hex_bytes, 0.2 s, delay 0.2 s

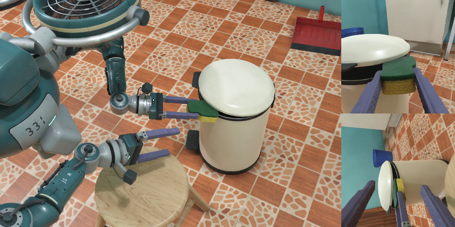R -57 747 520, 82 39 42, -37 92 -13, 78. L 13 812 689, 98 20 2, 3 -4 -100, 50. Camera 1183, -6 77 64, 100 7 0

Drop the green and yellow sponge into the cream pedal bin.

8B47CA7C17F386781B0007F77E583983982980E633
